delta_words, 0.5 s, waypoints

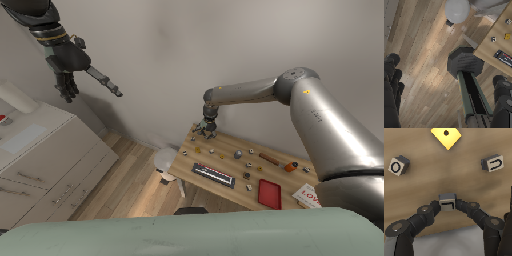R 95 668 455, 1 100 0, -82 0 57, 18, tips 0 -19 145, 23 90 139, 0 17 147, -23 89 139. L -318 262 344, 0 100 0, 100 0 4, 126, tips 0 76 145, 23 -74 147, 0 -74 147, -23 -74 147. Base. Camera 726, 0 79 61, 100 0 0

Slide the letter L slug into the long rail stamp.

R left 21 up 14 near 86 ccw 45 tipleft 3 close 14t500506498i500494504m500489496r500489506 L right 1 up 1 near 1 tipaway 0 B500500500
